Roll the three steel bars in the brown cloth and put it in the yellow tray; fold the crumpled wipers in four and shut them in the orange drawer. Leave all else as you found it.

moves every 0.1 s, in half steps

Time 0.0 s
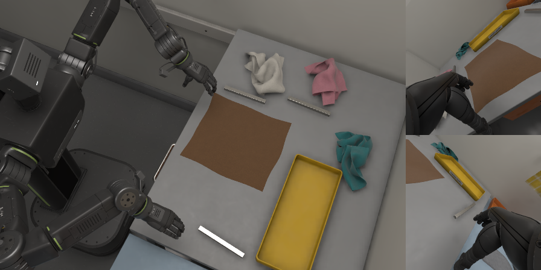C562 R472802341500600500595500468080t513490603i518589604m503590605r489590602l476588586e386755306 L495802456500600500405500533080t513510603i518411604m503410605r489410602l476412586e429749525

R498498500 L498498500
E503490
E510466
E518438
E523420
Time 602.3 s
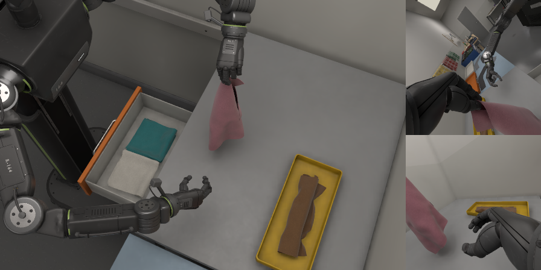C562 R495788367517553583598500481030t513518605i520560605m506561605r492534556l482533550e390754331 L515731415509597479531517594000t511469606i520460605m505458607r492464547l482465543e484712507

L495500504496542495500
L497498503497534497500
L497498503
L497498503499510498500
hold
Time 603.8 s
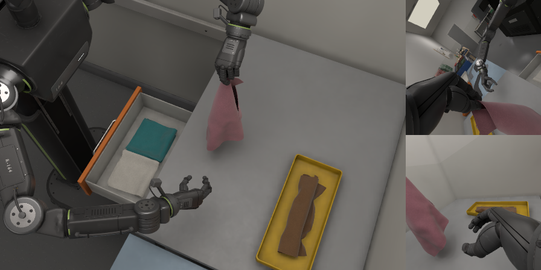C562 R495788367517553583598500481030t513518605i520560605m506561605r492534556l482533550e390754331 L514731415507597476548518586000t511469606i520460605m505458607r492464547l482465543e485714503

hold
hold
hold
hold
hold
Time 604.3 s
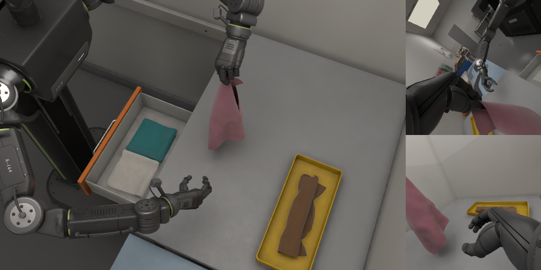C562 R495788367517553583598500481030t513518605i520560605m506561605r492534556l482533550e390754331 L514731415507597476548518586000t511469606i520460605m505458607r492464547l482465543e485714503

hold
hold
hold
hold
hold
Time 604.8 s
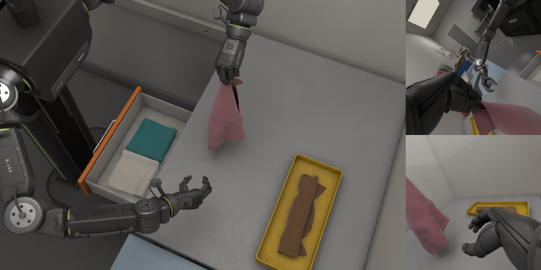C562 R495788367517553583598500481030t513518605i520560605m506561605r492534556l482533550e390754331 L514731415507597476548518586000t511469606i520460605m505458607r492464547l482465543e485714503

hold
hold
hold
hold
hold
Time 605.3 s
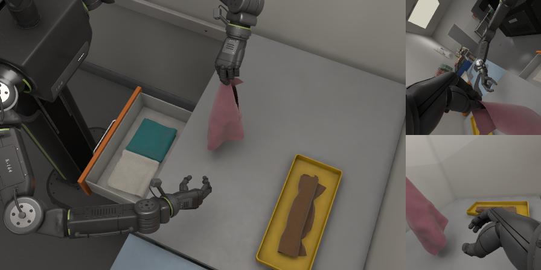C562 R495788367517553583598500481030t513518605i520560605m506561605r492534556l482533550e390754331 L514731415507597476548518586000t511469606i520460605m505458607r492464547l482465543e485714503

hold
hold
hold
hold
hold
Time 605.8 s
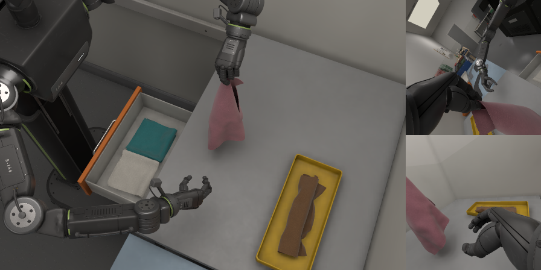C562 R495788367517553583598500481030t513518605i520560605m506561605r492534556l482533550e390754331 L514731415507597476548518586000t511469606i520460605m505458607r492464547l482465543e485714503

hold
hold
hold
hold
hold
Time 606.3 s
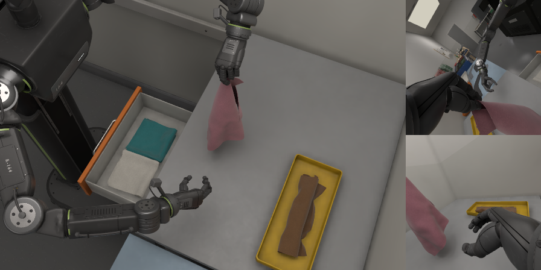C562 R495788367517553583598500481030t513518605i520560605m506561605r492534556l482533550e390754331 L514731415507597476548518586000t511469606i520460605m505458607r492464547l482465543e485714503

hold
hold
hold
hold
hold
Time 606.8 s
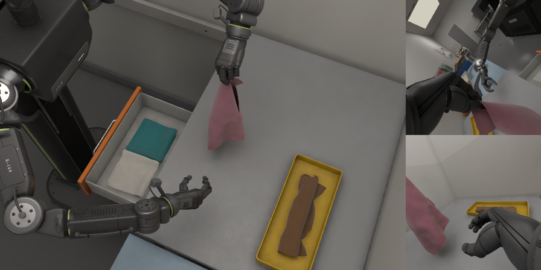C562 R495788367517553583598500481030t513518605i520560605m506561605r492534556l482533550e390754331 L514731415507597476548518586000t511469606i520460605m505458607r492464547l482465543e485714503

hold
hold
hold
R499504513506500498500t500502500i500499500m500499500 L499494502499500498500
R499510527516500498500t500501500 L497488503499500496500
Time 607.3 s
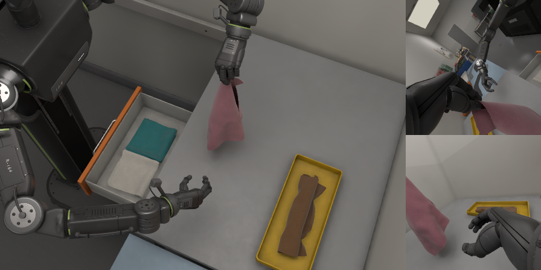C562 R495788368517553583598500481030t513518605i520560605m506561605r492534556l482533550e390755331 L514731415507597476548517586000t511469606i520460605m505458607r492464547l482465543e485714503

R501518548527498494500 L497480503496500495500
R501522562536498494500 L495474505496498493500
R502528572542498492500 L493468506495498491500
R503530576545498491500 L494466508495498491500
R502532581547498491500 L493464506495498491500
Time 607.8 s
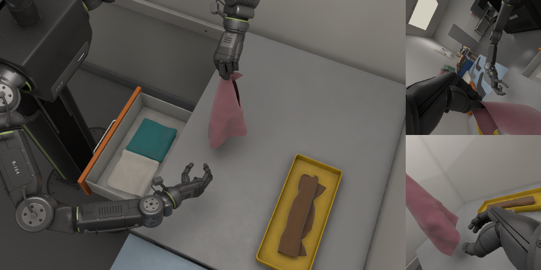C562 R496792381517529594598500483028t513519605i520559605m505560605r492534556l482533550e392767337 L514725416513596474548517586000t511469606i520460605m505458607r492464547l482465543e485712505

R502532581547498491500e508604581 L493466506495498491500
R502534581547500491500e507604592 L493466506495498491500
R502534581548500493500e508602604 L493466506493498491500
R502534581548500493500e512590611 L493466506493498491500
R501532579546498493500e515580614 L493466506493498491500
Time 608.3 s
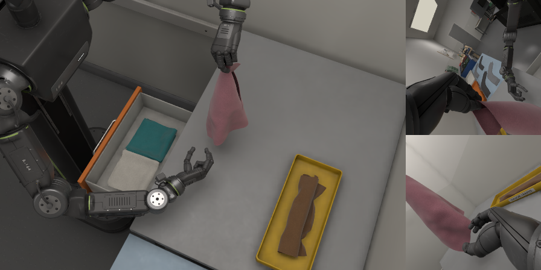C562 R497798396516497599599500484028t513519605i520559605m505560605r492534556l482533550e393786354 L513719417518594471548518586000t511469606i520460605m505459607r492464547l482465543e484710507

R501528568540498493500e515562606 L493470506495498491500
R501522556531500493500 L495476504
R500512535522500496500 L494484502498500494500
hold
hold
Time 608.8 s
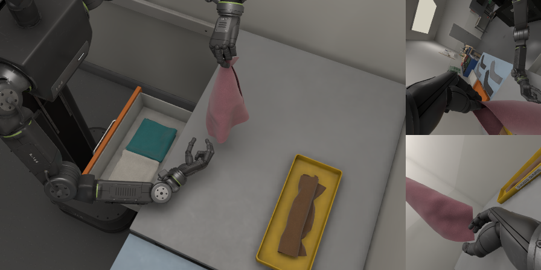C562 R497801405515479597599500484028t513519605i520559605m505560605r492534556l482533550e395795369 L513715417522592469548517586000t511469606i520460605m505459607r492464547l482465543e483708508

hold
hold
hold
hold
hold
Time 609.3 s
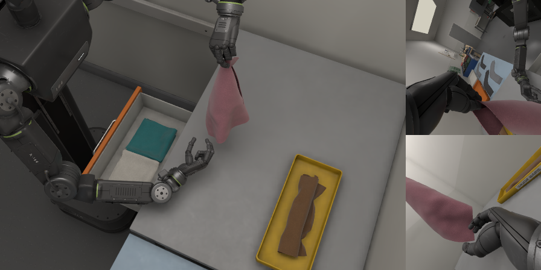C562 R497801405515479597599500484028t513519605i520559605m505560605r492534556l482533550e395795369 L513715417522592469548517586000t511469606i520460605m505459607r492464547l482465543e483708508

hold
L496500499
hold
hold
hold
hold
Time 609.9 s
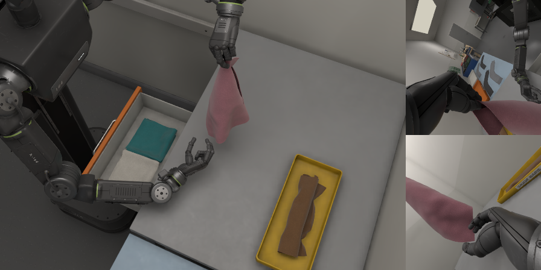C562 R497801405515479597599500484028t513519605i520559605m505560605r492534556l482533550e395795369 L513716417522592469548517586000t511469606i520460605m505459607r492464547l482465543e483708508

hold
hold
hold
hold
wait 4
R505502503501496504500
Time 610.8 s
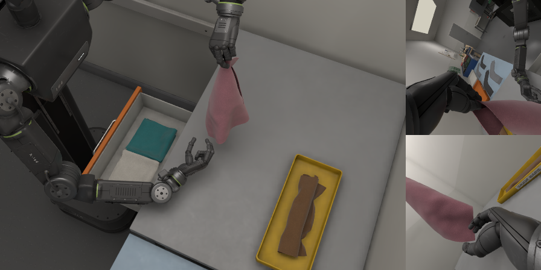C562 R497801405515479597599500484028t513519605i520559605m505560605r492534556l482533550e395795369 L513716417522592469548517586000t511469606i520460605m505459607r492464547l482465543e483708508

R513504503503490510500
R528506505507480517500
R538510504508474523500
R545510506510470528500
R543510506508468529500 L498498501
